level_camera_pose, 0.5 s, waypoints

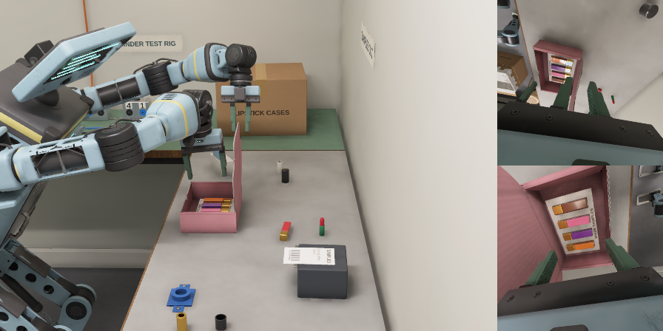R -131 689 1731, 10 99 5, -99 10 6, 85. L -37 603 1868, -3 95 -32, 100 1 -6, 28. Base. Camera 818, -1 36 93, 100 2 0
R467672683510599505401510506085 L491651717497595468600501494028 B500500500

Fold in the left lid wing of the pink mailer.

R466651664507595532400505506062
